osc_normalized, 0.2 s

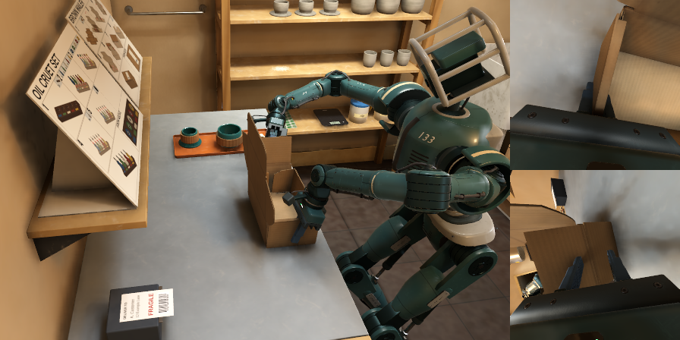R 509 -183 956, 31 82 -48, 3 -51 -86, 45. L 492 132 885, 32 1 -95, 5 -100 0, 9. Base. Camera 779 1032 1728, -15 -82 -55, -99 16 3

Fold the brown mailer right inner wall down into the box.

[-0.009, 0.184, 0.007, -0.008, -0.008, 0.005, -0.08, 0.000, 0.000, 0.000, 0.000, 0.000, 0.000, 1.00, 0.000, 0.000, 0.000]
